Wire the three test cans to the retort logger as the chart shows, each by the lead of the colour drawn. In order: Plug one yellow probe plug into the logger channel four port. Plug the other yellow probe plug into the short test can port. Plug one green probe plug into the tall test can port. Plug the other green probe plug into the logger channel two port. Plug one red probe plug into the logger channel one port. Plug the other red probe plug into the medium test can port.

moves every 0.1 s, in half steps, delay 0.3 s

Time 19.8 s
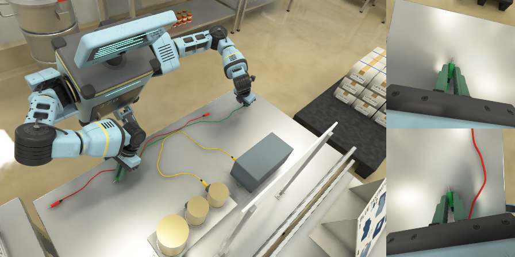C549 R446723371472588463420500560012e403644352 L594724493537588528560500420013e547661547

R521456479500466500500e478474505 L487454447500538500500
R526464472500466500500e480480504 L484470436501536498500e508482478
R532472469500466500500e483488501 L481484431500536500500
R537482466500466500500 L480496428500538500500
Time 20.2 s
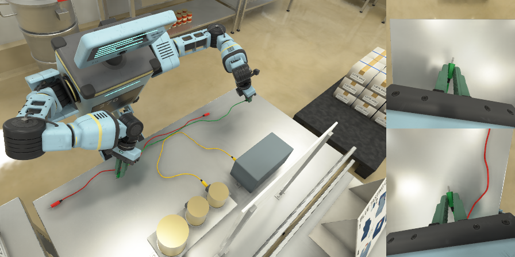C549 R449713369480588458409500541012e398638352 L592711486543588518538500408013e545660550

R540488463498466499500 L480498425500538500500
R540496463498466499500 L479500426500538500500
R540500463501466498500 L478500428499538502500
R540500463501466498500 L478500428499538502500
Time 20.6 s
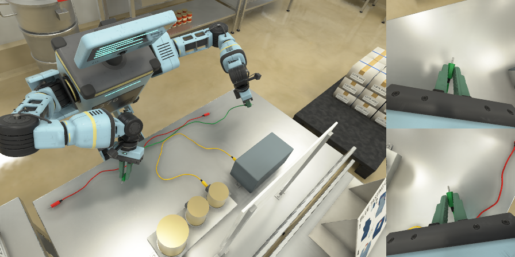C549 R456707362491588454401499517012e395636353 L589708471547588506511500401013e547655544

R540500463498466499500 L479500426498536499500
R538500464498466499500e491506495 L477500425498536499500
R538500464500466500500e493504496 L476500427500538500500
R540502463500466500500 L478500428500538500500
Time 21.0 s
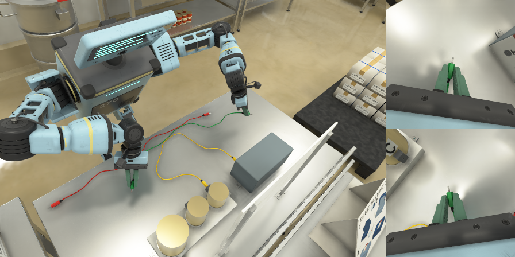C549 R465707355503589454400500492012e393638351 L584708455546588492483500401013e549650536

R538504464500466500500 L478502428500538500500e507496461
R538506464500466497500 L478502428499538502500
R537510466500466497500 L479506426499538502500
R536520468500466500500 L486516430500536500500
